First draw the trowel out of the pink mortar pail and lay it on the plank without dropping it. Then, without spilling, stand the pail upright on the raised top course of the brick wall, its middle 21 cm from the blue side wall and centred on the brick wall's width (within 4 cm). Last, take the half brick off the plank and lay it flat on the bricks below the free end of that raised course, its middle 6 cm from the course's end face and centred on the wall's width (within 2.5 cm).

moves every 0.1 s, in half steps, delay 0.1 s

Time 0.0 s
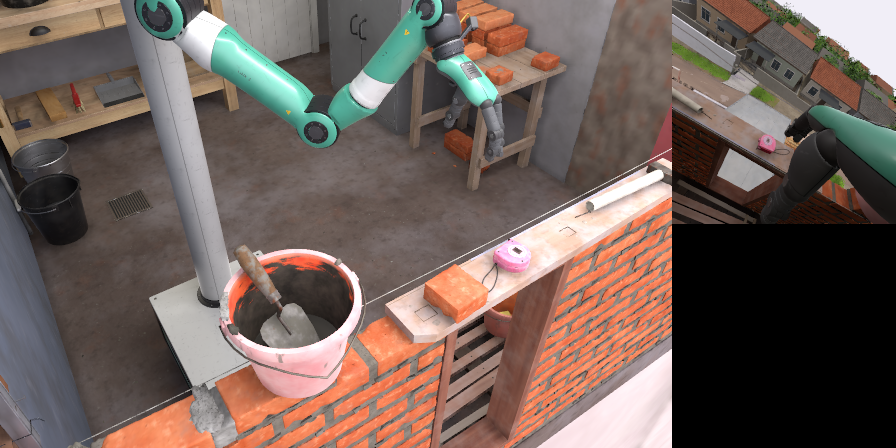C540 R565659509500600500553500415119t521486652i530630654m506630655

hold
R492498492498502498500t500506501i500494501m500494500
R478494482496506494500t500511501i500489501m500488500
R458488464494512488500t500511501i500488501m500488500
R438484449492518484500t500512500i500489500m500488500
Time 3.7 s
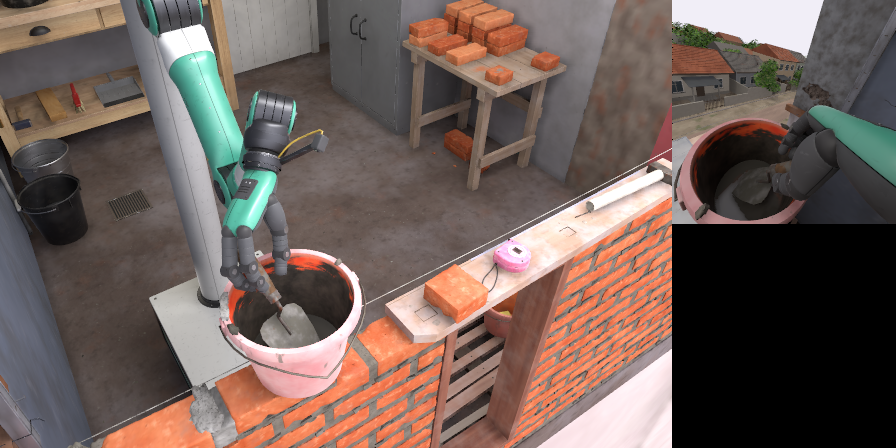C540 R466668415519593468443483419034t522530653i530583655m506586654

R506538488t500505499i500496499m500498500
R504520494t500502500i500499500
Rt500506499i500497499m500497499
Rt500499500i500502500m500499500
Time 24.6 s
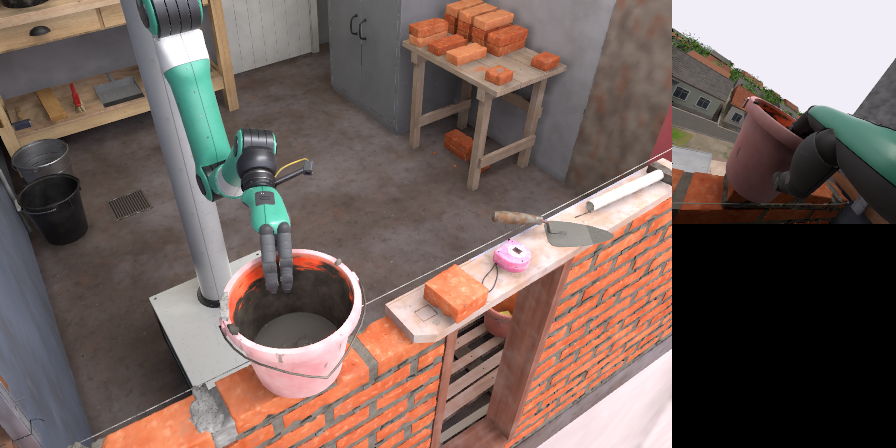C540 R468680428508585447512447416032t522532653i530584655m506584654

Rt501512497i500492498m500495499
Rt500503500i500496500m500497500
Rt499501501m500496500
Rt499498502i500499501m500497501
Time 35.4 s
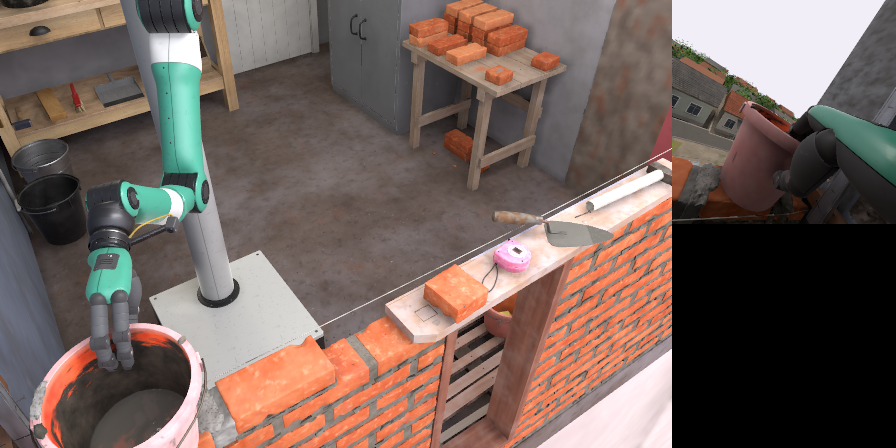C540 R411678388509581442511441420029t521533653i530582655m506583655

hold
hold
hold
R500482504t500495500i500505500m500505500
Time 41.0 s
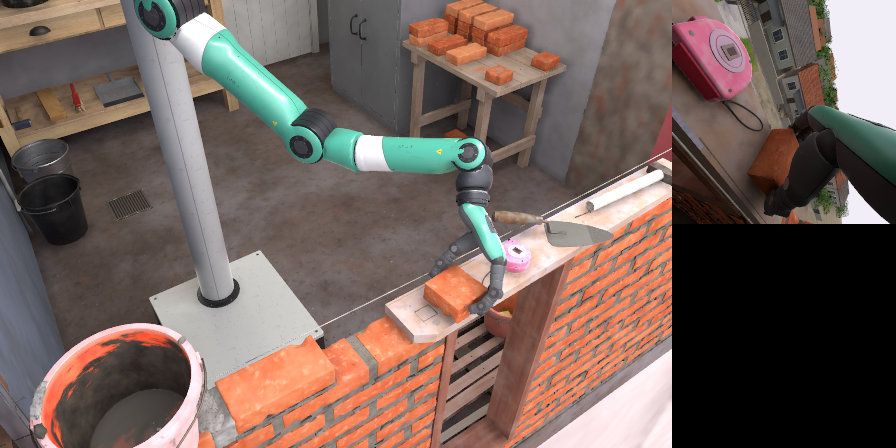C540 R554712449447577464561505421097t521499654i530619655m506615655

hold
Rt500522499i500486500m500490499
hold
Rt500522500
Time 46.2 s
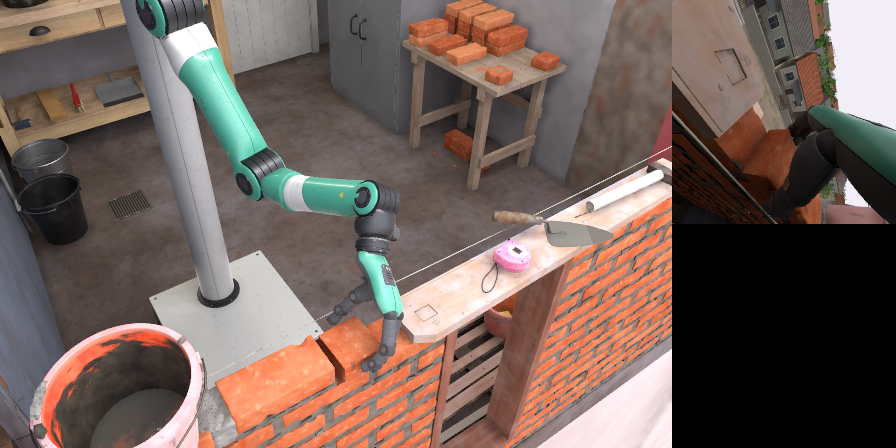C540 R501713421444576467555505417105t521495653i530620655m506621654

R532416512
R540414514
R544416516
R538426514
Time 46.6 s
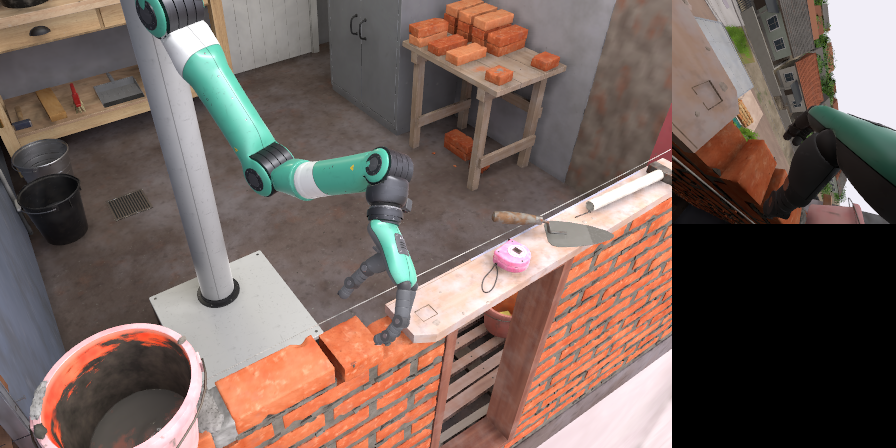C540 R509694424444576467556505417105t521495653i530620654m506621654

R528444510
R518464508
R508484504
hold
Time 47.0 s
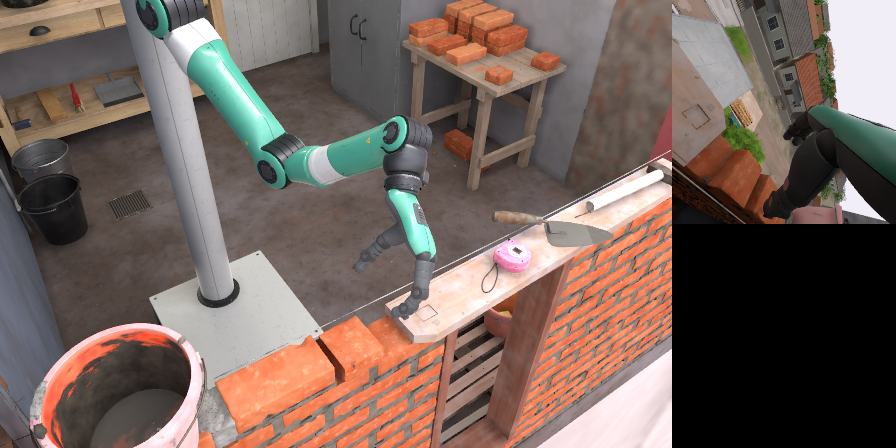C540 R514684426444576468555505417105t521495653i530621654m506621654

hold
hold
hold
hold
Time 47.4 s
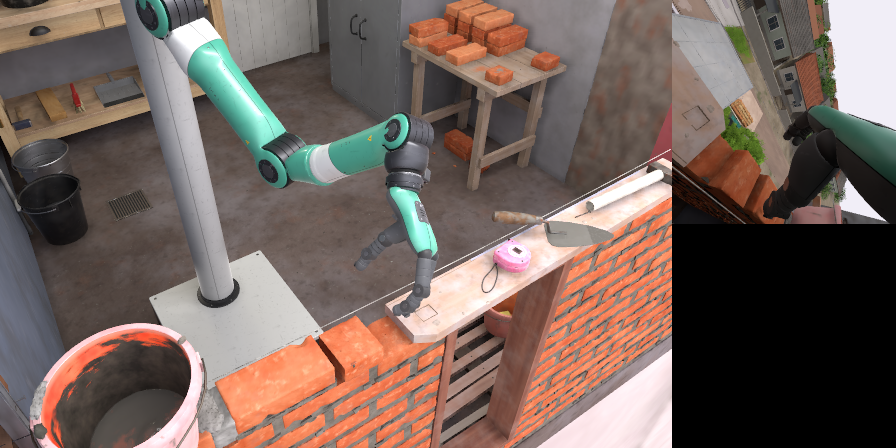C540 R514683426444576468555505417105t521495653i530621654m506621654

hold
hold
hold
hold
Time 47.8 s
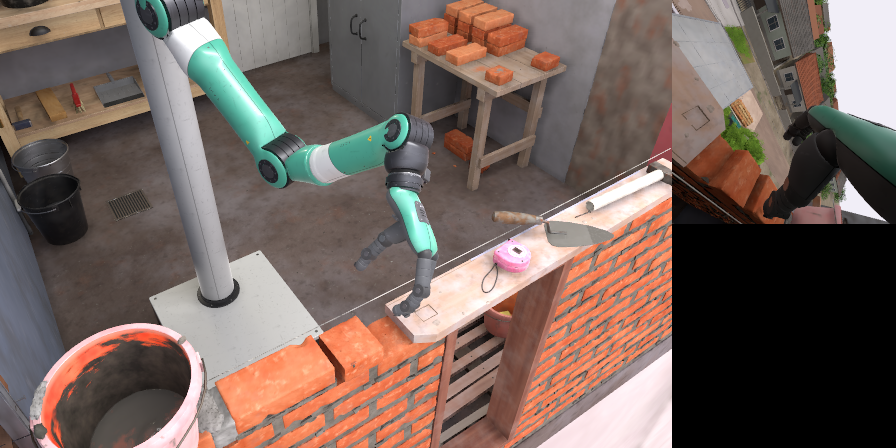C540 R514683426444576468555505417105t521495653i530621654m506621654

hold
hold
hold
hold
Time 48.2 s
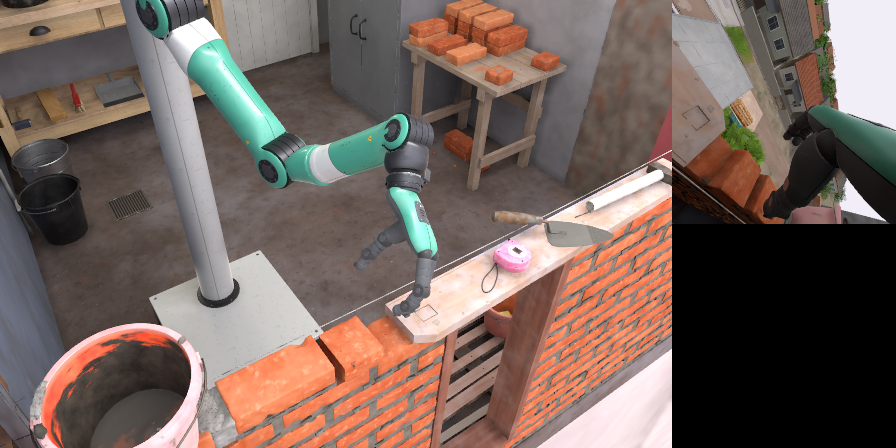C540 R514683426444576468555505417105t521495653i530621654m506621654

hold
hold
hold
hold
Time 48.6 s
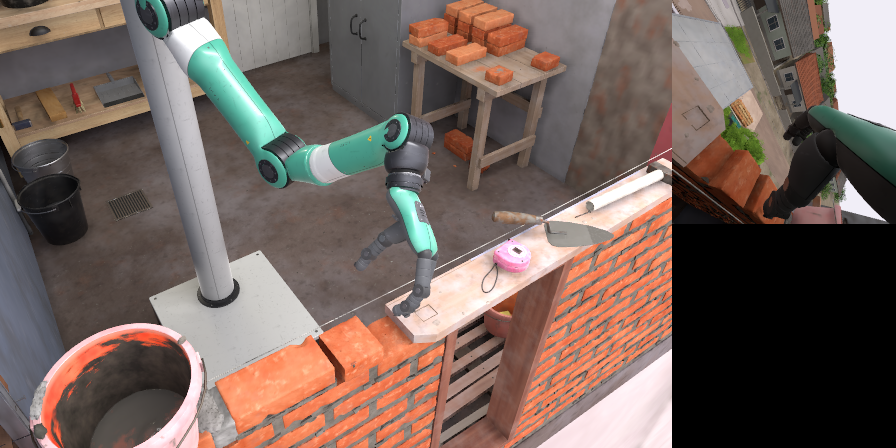C540 R514683426444576468555505417105t521495653i530621654m506621654

hold
hold
hold
hold
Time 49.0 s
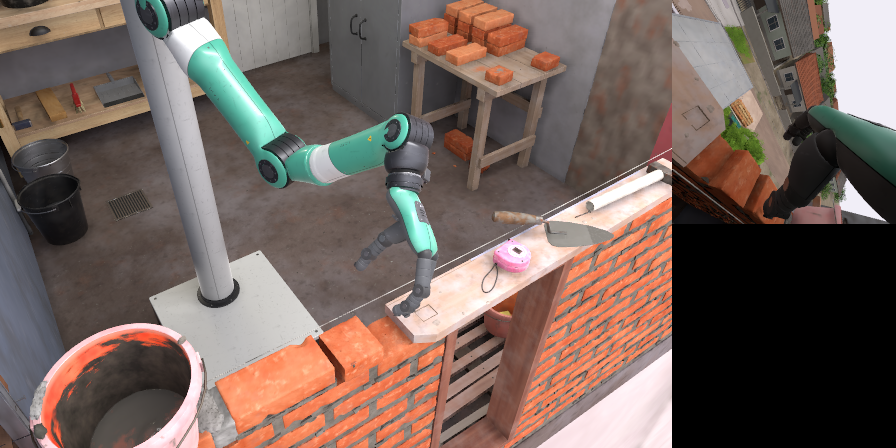C540 R514683426444576468555505417105t521495653i530621654m506621654

hold
hold
hold
hold
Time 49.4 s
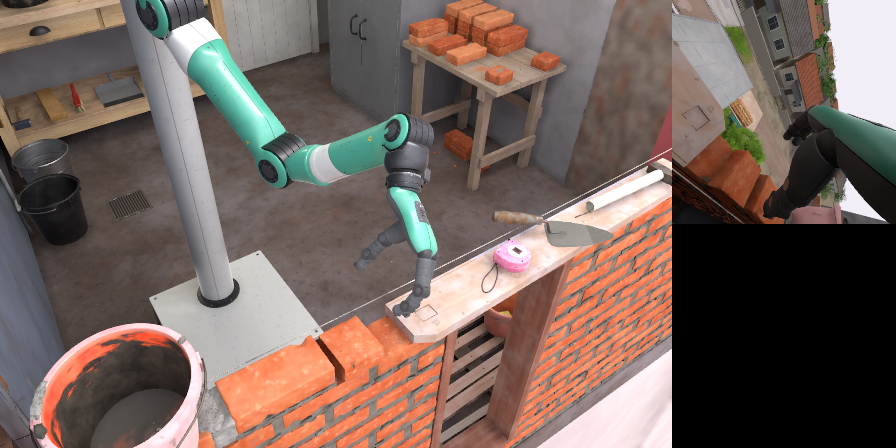C540 R514683426444576468555505417105t521495653i530621654m506621654

hold
hold
hold
hold
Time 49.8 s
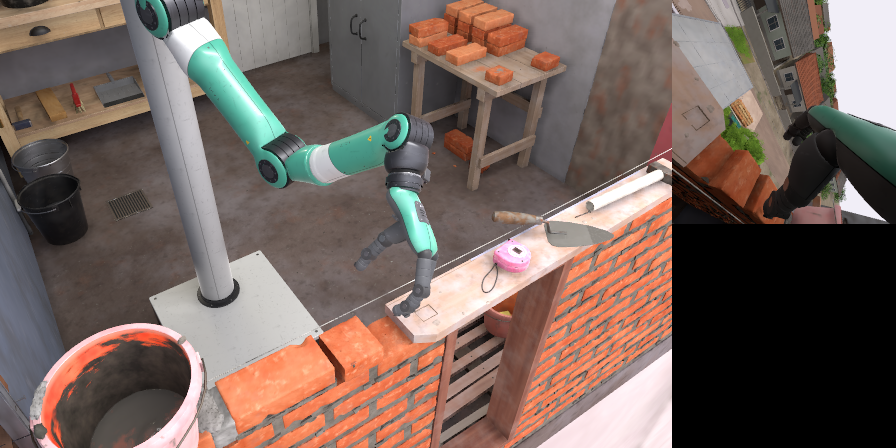C540 R514683426444576468555505417105t521495653i530621654m506621654

hold
hold
hold
hold
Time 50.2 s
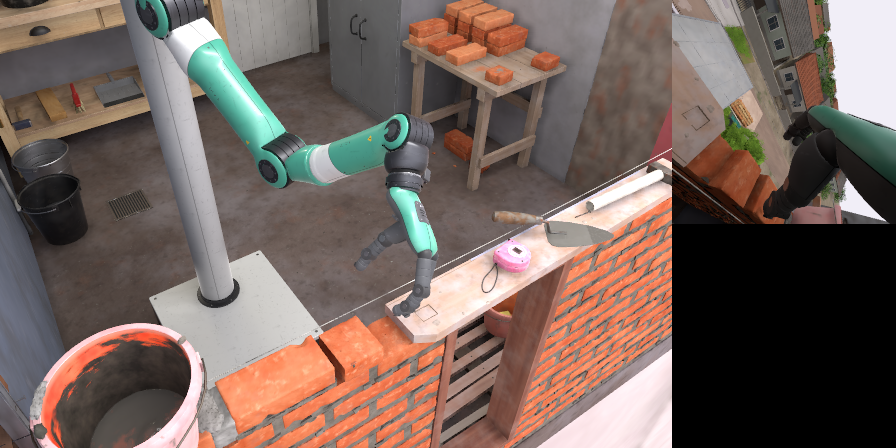C540 R514683426444576468555505417105t521495653i530621654m506621654

done
